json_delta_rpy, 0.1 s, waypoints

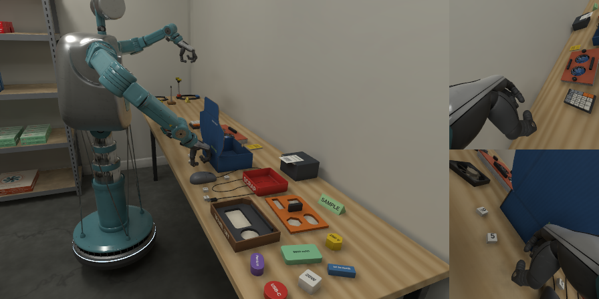R 421 -451 816, 3 1 -100, 93 37 4, 12, tips 18 27 106, 17 66 108, 6 43 74. L 521 299 1163, 3 -1 -100, -94 35 -3, 12, tips 18 -28 106, 17 -66 108, 7 -43 74. Base. Camera 150 -1572 1358, 29 88 -38, 95 -30 3

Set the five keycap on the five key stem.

{"right": {"position": {"x": 8.6, "y": 4.7, "z": 0.0}, "thumb": {"thumb_x": -0.1, "thumb_y": -0.2, "thumb_z": 0.0}, "index": {"index_x": -0.1, "index_y": -0.6, "index_z": -0.1}, "middle": {"middle_x": 0.0, "middle_y": 0.0, "middle_z": 0.1}}, "left": {"position": {"x": 0.2, "y": 0.6, "z": -0.2}, "thumb": {"thumb_x": 0.1, "thumb_y": -0.1, "thumb_z": 0.8}, "index": {"index_x": 0.3, "index_y": 0.5, "index_z": -0.1}, "middle": {"middle_x": 0.0, "middle_y": 0.0, "middle_z": 0.1}}, "base": {"forward": 0.0, "left": -0.4, "turn_left": 0.0}}
